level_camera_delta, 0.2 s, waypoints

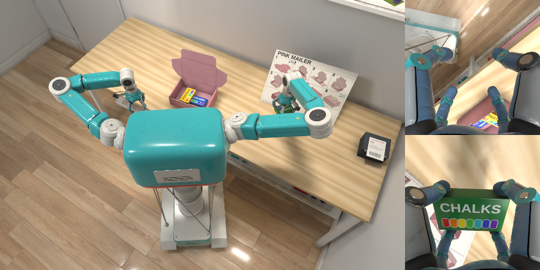R 354 1179 887, 1 100 0, -92 1 40, 74, tips 0 -46 123, 43 0 123, 0 41 123, -38 0 123. L -408 1187 946, -1 100 0, -85 0 53, 71, tips 0 42 123, 42 0 123, 0 -42 123, -42 0 123. Base. Camera 1322, -4 84 53, 100 5 0

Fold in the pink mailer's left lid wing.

R448501517499488501485t500514498i474500494m504476494r522500494 L500501500500500500501t500500500i500500500m500500500r500500500 B500500500
